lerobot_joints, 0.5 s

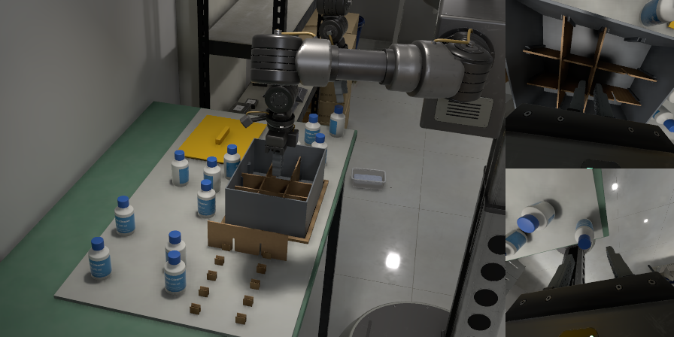R joints 100 39 -116 126 -70 7 -5, 374 -261 986, -21 0 -98, -1 -100 0, 59. L joints 97 25 -116 113 -66 -4 -2, 461 181 960, 1 0 -100, 2 -100 0, 17. Torso joints 826. Base. Camera 140 1561 1824, 23 -82 -52, -96 -28 2
{"right_j1.pos": 100.0, "right_j2.pos": 38.7, "right_j3.pos": -116.1, "right_j4.pos": 126.2, "right_j5.pos": -70.3, "right_j6.pos": 6.9, "right_j7.pos": -4.7, "right_grip.pos": 54, "left_j1.pos": 96.8, "left_j2.pos": 24.7, "left_j3.pos": -115.7, "left_j4.pos": 113.4, "left_j5.pos": -66.5, "left_j6.pos": -3.6, "left_j7.pos": -2.3, "left_grip.pos": 15, "t1.pos": 825.9, "forward.pos": 0.0, "left.pos": 0.0, "turn_left.pos": 0.0}

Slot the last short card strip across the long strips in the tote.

{"right_j1.pos": 100.2, "right_j2.pos": 38.8, "right_j3.pos": -116.1, "right_j4.pos": 126.3, "right_j5.pos": -70.4, "right_j6.pos": 7.1, "right_j7.pos": -4.7, "right_grip.pos": 54, "left_j1.pos": 106.4, "left_j2.pos": 39.9, "left_j3.pos": -117.1, "left_j4.pos": 117.0, "left_j5.pos": -69.7, "left_j6.pos": 3.6, "left_j7.pos": -13.9, "left_grip.pos": 36, "t1.pos": 824.7, "forward.pos": 0.0, "left.pos": 0.0, "turn_left.pos": 0.0}
